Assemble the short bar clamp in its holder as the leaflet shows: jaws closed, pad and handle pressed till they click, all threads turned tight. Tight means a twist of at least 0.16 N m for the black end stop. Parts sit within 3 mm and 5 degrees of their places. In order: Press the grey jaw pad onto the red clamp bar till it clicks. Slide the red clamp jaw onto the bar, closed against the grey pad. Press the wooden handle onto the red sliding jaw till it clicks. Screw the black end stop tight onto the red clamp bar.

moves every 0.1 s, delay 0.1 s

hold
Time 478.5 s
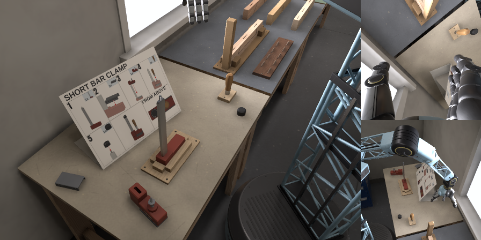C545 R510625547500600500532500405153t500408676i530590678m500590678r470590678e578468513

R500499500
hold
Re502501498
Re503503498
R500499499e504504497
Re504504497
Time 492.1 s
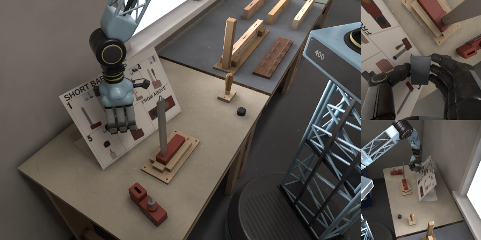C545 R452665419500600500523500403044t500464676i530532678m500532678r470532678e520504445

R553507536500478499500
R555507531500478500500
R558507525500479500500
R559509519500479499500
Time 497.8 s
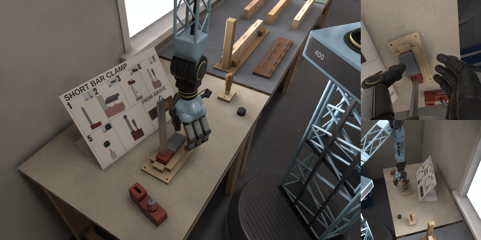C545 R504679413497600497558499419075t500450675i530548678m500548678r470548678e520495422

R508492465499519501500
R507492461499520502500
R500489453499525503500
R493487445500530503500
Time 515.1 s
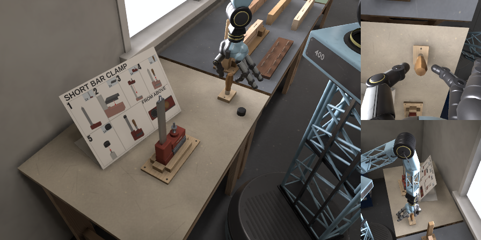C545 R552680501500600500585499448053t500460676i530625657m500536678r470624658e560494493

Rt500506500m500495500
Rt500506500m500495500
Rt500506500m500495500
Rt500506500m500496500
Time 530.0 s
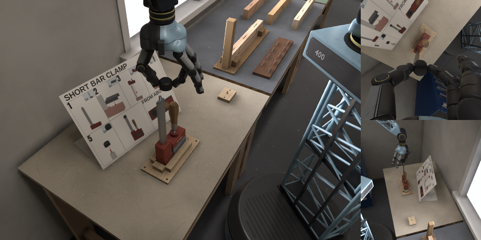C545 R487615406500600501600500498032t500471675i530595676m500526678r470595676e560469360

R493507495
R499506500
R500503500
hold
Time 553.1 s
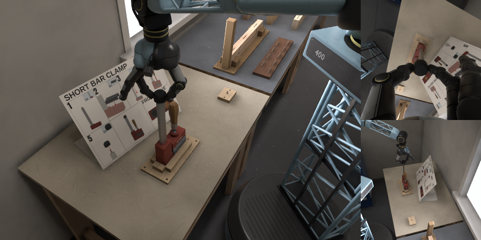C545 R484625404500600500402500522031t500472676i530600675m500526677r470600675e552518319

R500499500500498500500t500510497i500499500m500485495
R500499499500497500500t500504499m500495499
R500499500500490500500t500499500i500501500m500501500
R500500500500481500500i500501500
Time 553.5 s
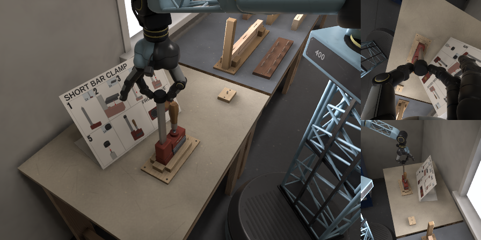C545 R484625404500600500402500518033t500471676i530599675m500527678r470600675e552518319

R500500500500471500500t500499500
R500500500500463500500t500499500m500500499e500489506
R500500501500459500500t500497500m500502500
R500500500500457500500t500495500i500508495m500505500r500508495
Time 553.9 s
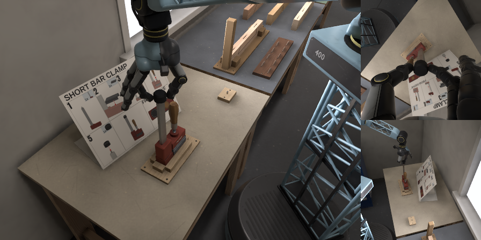C545 R484625404500600499404500472036t500469676i530600675m500529677r470600675e552514321

R500499500500457500500t500495500i500513492m500506501r500514491
R500499500500457500500t500497500i500514491m500504501r500515490
R500500500501457501500i500513490m500501500r500515490
R500500501501457500500i500511492r500512491e501486509
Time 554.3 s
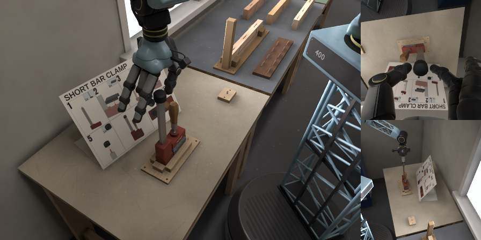C545 R484625404500600499440499420046t500465676i530613667m500534678r470613666e552507325

R501500500500457500500i500510492r500509493
R500500500500457500500
R500500500500456500500i500503497
R500499500501455500500
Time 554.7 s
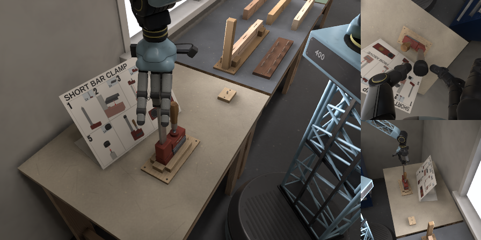C545 R484625404501600499501499400045t500465676i530624658m500533678r470624657e552500330

R500499500500455500500i500501499e501484513
R500500500500456500500i500504496
R500500501500456501500
R500499500500455500500
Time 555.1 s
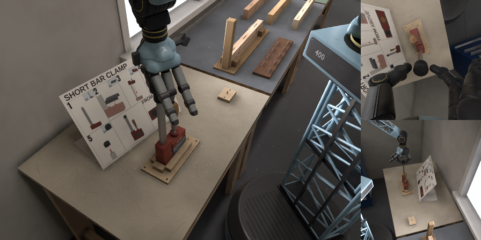C545 R484625404501600500563499422045t500465676i530622659m500533678r470624658e553493336

R500499500500455500500
R500500500500455500500
R500500500500455500500
R500499500500454500500r500501499
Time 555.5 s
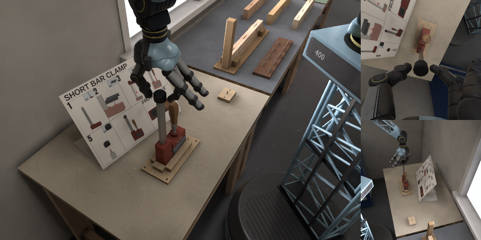C545 R484625404501600500598499479045t500465676i530622660m500533678r470624658e553484345

R500499500500454501500
R501500500500454501500
R501500500500453500500
R500500501501452500500
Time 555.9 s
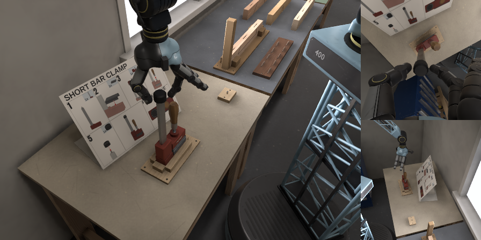C545 R484625404500600500588500547045t500465676i530622660m500533678r470624658e553477355

R500499501500452500500
R500499500500452500500
R500499500500451500500
R500500500500451500500
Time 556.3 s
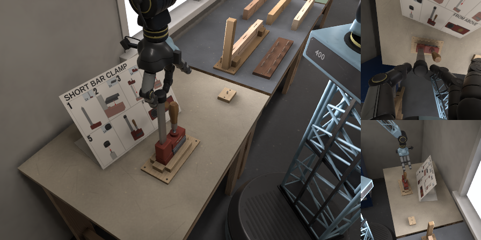C545 R484625404500600501535499594045t500465676i530622660m500533678r470624658e553471366

R500500500500450500500
R501500500500453500500
R501499500499460500500
R500500500499472500500
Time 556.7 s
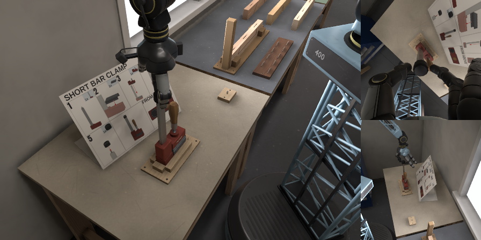C545 R484625404499600501465499594045t500465676i530622660m500533678r470624658e553466377

R500500500500486500500
hold
hold
hold
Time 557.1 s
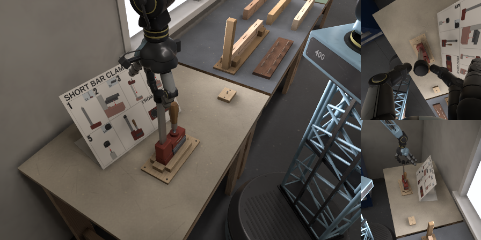C545 R484625404499600500447499585045t500465676i530622660m500533678r470624658e553465381

Rt500504500i500503497m500497500r500501499
Rt500507500m500494500
Rt500510500m500491500
Rt500504500
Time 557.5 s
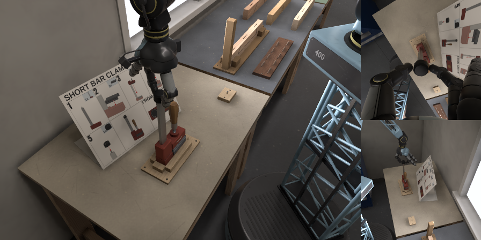C545 R484625404499600500448500585038t500469676i530621660m500529678r470623659e553465381

Rt500504499i500503498m500495499r500501499
Rt500509497i500499500m500487496r500498502
Rt500514495i500495504m500479492r500494505
Rt500514495i500492506r500491507
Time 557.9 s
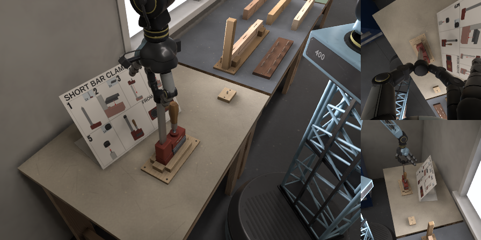C545 R484625404499600500448500585032t500471676i530621660m500527678r470621660e553465381

R500499500500506500500t500515495i500492506m500478492r500491507
R500499500500519500500i500492506r500494504
R500499500500533500500i500492505r500497502
R500499500500543500500i500492505
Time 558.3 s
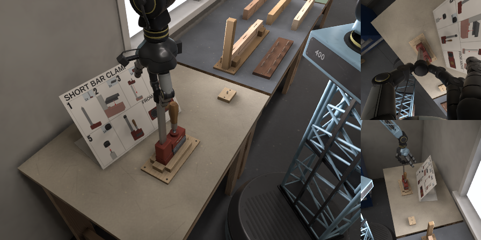C545 R484625404500600500465500594031t500472676i530612667m500526678r470608670e553466379

R500499500500548500500i500492505r500501499
R500499500500549500500i500492505
R500499500500549500500i500492504
R500499500500549500500
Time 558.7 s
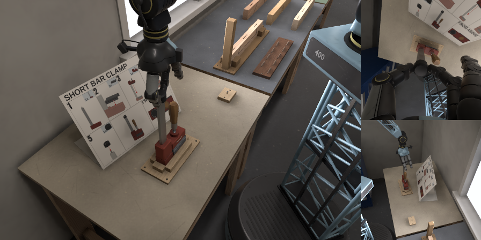C545 R484625404500600500534500594031t500472676i530602673m500526677r470604673e553469369

R500500501500549500500
R500499501500548500500i500496501
R500499501500548500500
R500499501500548500500
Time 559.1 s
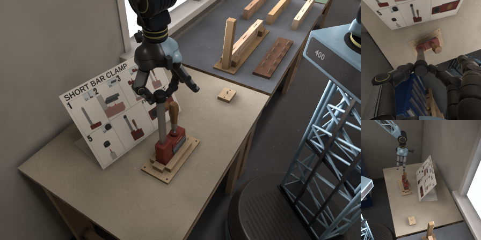C545 R484625404500600500588500547031t500472676i530595676m500526678r470603674e553475358

R500499500500548500500
R500500501500547500500
R501499501500546500500
R501499500500546500500
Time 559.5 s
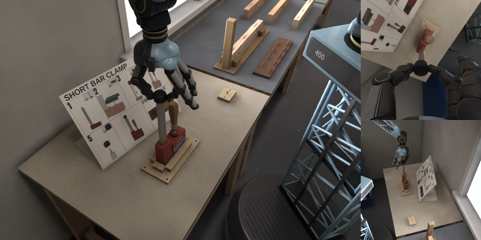C545 R484625404500600500598500478031t500472676i530594676m500526677r470603674e553483347

R500499501500546500500
R500499501500545500500
R500499501500545500500e499522479
R501499500500545500500
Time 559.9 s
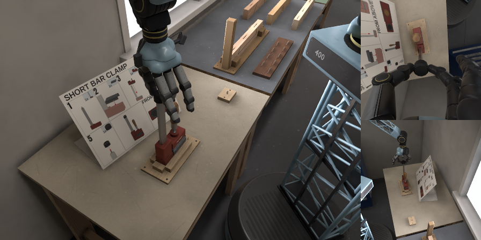C545 R484625404500600500562500421031t500472676i530594676m500526678r470603674e553490338

R501499500500545500500
R500499501500544500500
R500499501500543500500
R500499500500543500500
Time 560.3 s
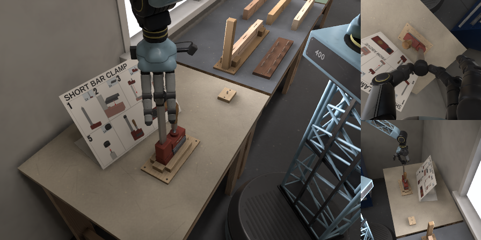C545 R484625404500600500500500400031t500472676i530594676m500526678r470603674e552499331

R501499500499543500500
R501499500499543500500
R500499500500543500500
R500499500500543499500
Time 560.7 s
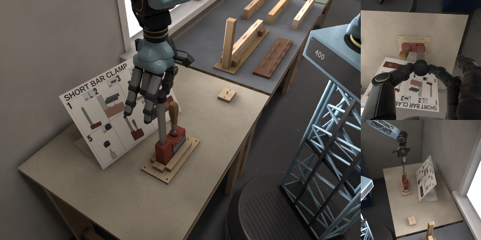C545 R484626404500600499440499420031t500472676i530594676m500526678r470603674e552506326

R500499500499543500500e499518490
R500499500499543500500
R500499499500542500500
R500499500500541500500
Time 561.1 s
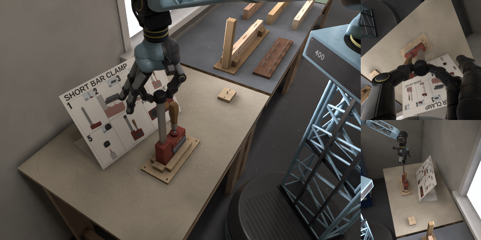C545 R484626404500600499404500472031t500472676i530594676m500526678r470603674e552514321

R500499500500538500500
R500499500499532500500
R500499500499518500500
R500499500500506500500
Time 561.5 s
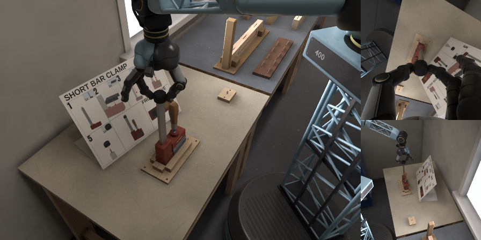C545 R484626404500600499403500523031t500472676i530594676m500526678r470603674e552519319

hold
hold
R500499500500499500500t500510497m500485495r500504498
R500499500500497500500t500503499m500495499r500501499
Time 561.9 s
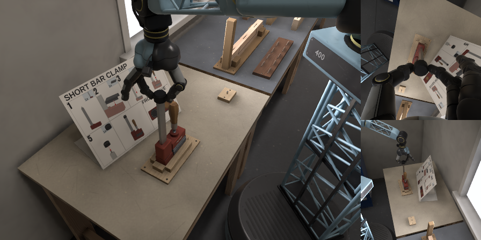C545 R484626404500600500403500525031t500472676i530594676m500526678r470603674e552519318

R500499500500490500500t500499500m500501500r500499500
R500499500500481500500r500499501e500496502
R500499500500471500500t500499500r500496502
R500500500500462500500m500501500
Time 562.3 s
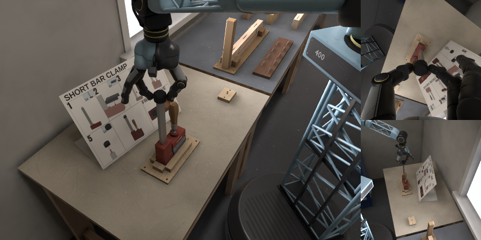C545 R484625404500600500400500505035t500470676i530594676m500528678r470603673e552518319

R500500501500458500500t500497500i500504498m500503500r500501500
R500500501500458500500t500494500i500513494m500506500r500510494
R500500500500458500500i500520489m500504500r500516489
R500499499501458500500t500497500r500516489e501487507
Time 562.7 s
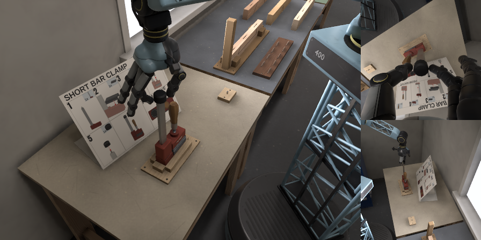C545 R484626404500600499416499446043t500466676i530602672m500532678r470606672e552512323

R500499500501457500500i500515490r500515489
R500500500500457500500i500511492r500510492
R500500501500457500500i500509493
R500499501500457500500r500503497
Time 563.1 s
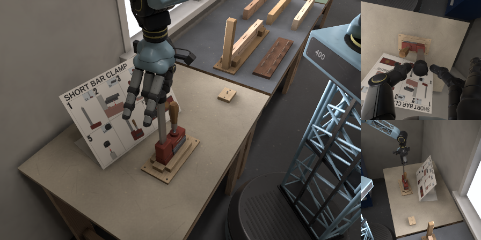C545 R484626404501600499465499406046t500464676i530620661m500533678r470622660e552505327

R500500500501456500500i500503497e502486510
R500500500501457501500
R500500500500457500500r500504497
R500499501500456500500
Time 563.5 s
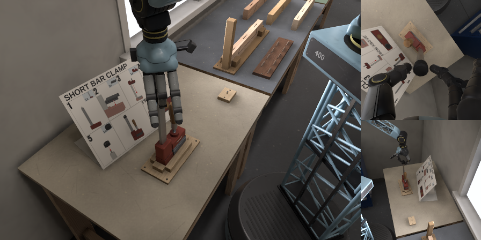C545 R484625404500600500529500404046t500464676i530624657m500533678r470622660e553498332

R500500500500455500500r500502498
R501500499500455500500r500501499
R500499500500455500500
R500499500500455500500
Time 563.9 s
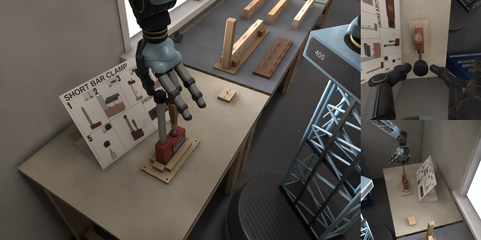C545 R484625404501600500582499443046t500464676i530624657m500533678r470625657e553490339

R500500500500455500500
R501500500500454500500
R500499500500453501500e501484519
R500499500500453501500
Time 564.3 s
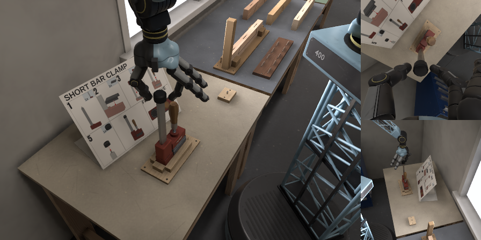C545 R484625404501600500600499509046t500464676i530624657m500533678r470625657e553482348

R501500500501453500500
R500500500501452500500
R500500501500452500500
R500499501500452500500
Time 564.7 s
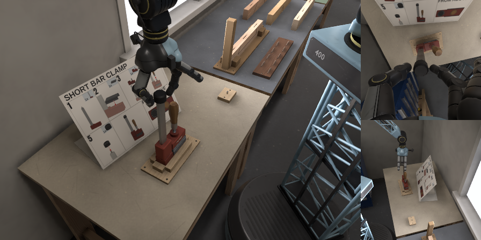C545 R484626404500600501569499572046t500464676i530624657m500533678r470625657e553475357

R500499500500451500500
R500499499500451500500
R500500500500451500500
R500500500500453500500
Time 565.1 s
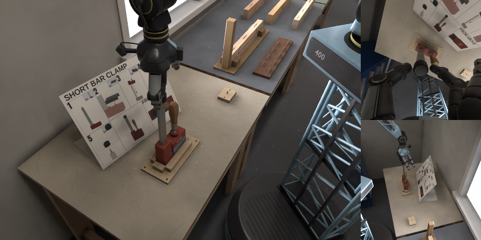C545 R484625404499600501503499600046t500464676i530624657m500533678r470625657e553469369

R501500500500459500500
R500499500499468500500
R500499500499482500500
R500500500
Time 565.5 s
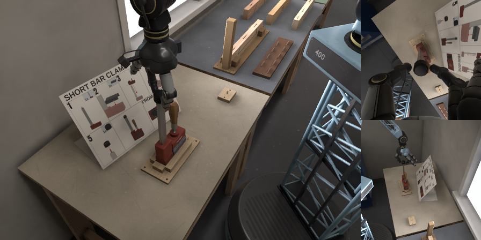C545 R484625404499600500449500586046t500464676i530624657m500533678r470625657e553466379

hold
hold
Rt500502500m500498500
Rt500506500m500494500
Rt500509500m500491500
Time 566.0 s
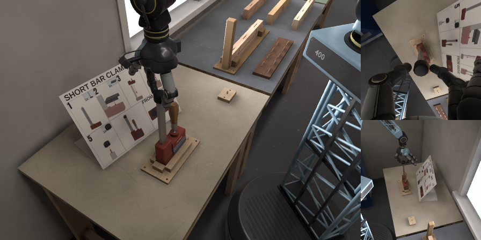C545 R484625404499600500448500586045t500464676i530624657m500533678r470625657e553465380

Rt500511500m500489500
Rt500504499i500499501m500494498r500499501
Rt500514495i500495504m500477491r500494505
Rt500525489i500493506m500461481r500493506
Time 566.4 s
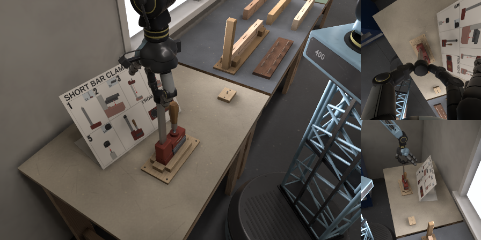C545 R484625404499600500448500586034t500471677i530624657m500527679r470625657e553465380

Rt500529487i500492506m500456477r500493506
R500499500500503500500t500531486i500492506m500454476r500492506
R500499500500515500500t500530487i500492506r500492506
R500499500500528500500i500492505r500492506
